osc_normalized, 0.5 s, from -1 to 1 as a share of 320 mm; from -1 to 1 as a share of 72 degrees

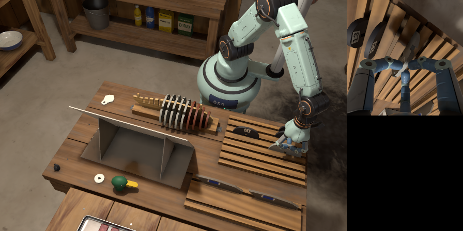R 339 293 928, 1 0 -100, 100 -1 1, 12, tips 0 -14 133, 12 8 133, -12 8 133. Base. Camera 1077 29 1882, -61 -17 -77, -29 96 2

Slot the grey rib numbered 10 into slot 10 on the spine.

[0.000, 0.000, 0.000, 0.000, 0.000, 0.000, 1.00, 0.000, 0.021, -0.018, -0.025, -0.020, -0.018, 0.026, -0.019, -0.017, 0.000, 0.000, 0.000]
